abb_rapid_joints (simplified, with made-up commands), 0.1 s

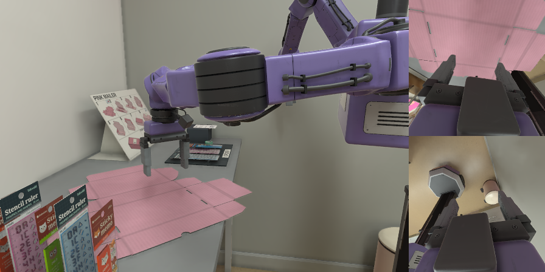R joints 149 -2 -55 116 43 -63 -48, 304 -519 216, -12 1 -99, -6 -100 0, 94. L joints 81 44 94 93 -63 -107 46, 540 197 113, 0 0 -100, -59 -81 0, 94. Torso joints 756. Base. Camera 183 792 358, 37 -90 -23, -92 -38 -1
T_ROB_R: MoveAbsJ [149.4,-1.7,-54.8,116.3,42.6,-63.4,-47.6], v10, fine, tool0;
T_ROB_R: g_MoveTo 94.0;
T_ROB_L: MoveAbsJ [81.2,44.1,93.6,92.6,-62.7,-106.6,46.3], v10, fine, tool0;
T_ROB_L: g_MoveTo 94.0;
Set_torso [756.1];
Set_base [0.0,0.0,0.0];

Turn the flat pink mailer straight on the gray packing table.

T_ROB_R: MoveAbsJ [145.8,-3.4,-45.1,114.6,38.0,-63.1,-31.4], v400, fine, tool0;
T_ROB_L: MoveAbsJ [81.2,44.1,93.6,92.6,-62.7,-106.6,46.2], v10, fine, tool0;
